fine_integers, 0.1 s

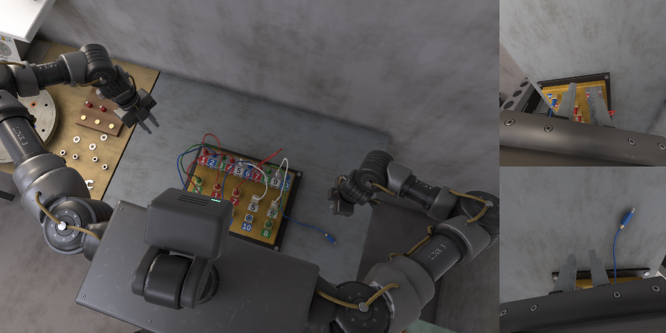R 377 -236 105, -2 12 -99, -98 -18 0, 21. L 414 380 197, -13 -28 -95, 91 -42 0, 21. Base. Camera 83 -101 1238, 27 13 -95, 31 -95 -4
37721,-23635,10485,-23522,19543,1378,2104,41373,37970,19708,24847,15816,-3904,2105,0,0,0

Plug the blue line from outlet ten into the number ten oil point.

36855,-24688,10282,-23049,21477,-114,2104,41398,38012,19687,24844,15813,-3909,2105,1,0,3
